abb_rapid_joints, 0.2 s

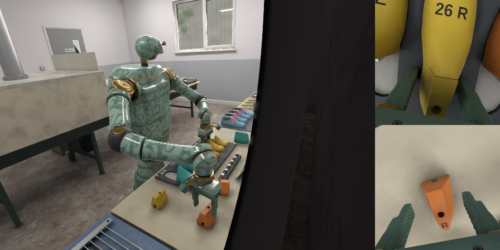R joints 60 56 -62 72 103 -98 -28, 507 -455 84, 0 0 -100, -94 34 0, 68. L joints 49 32 -75 111 86 -112 94, 362 114 28, 0 -1 -100, -27 -96 1, 55. Torso joints 364. Base. Camera 663 -981 625, -33 87 -37, 94 34 -6
T_ROB_R: MoveAbsJ [60.4,56.1,-62.1,71.8,102.5,-98.3,-28.0], vmax, fine, tool0;
T_ROB_R: g_MoveTo 68.2;
T_ROB_L: MoveAbsJ [49.5,32.2,-75.4,110.5,86.4,-111.5,93.5], vmax, fine, tool0;
T_ROB_L: g_MoveTo 54.7;
Set_torso [363.7];
Set_base [0.0,0.0,0.0];

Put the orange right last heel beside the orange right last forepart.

T_ROB_R: MoveAbsJ [58.1,52.3,-62.4,68.3,98.6,-94.0,-29.7], vmax, fine, tool0;
T_ROB_L: MoveAbsJ [50.2,32.4,-75.4,111.6,87.7,-112.4,94.7], vmax, fine, tool0;
Set_base [0.0,-0.1,0.0];
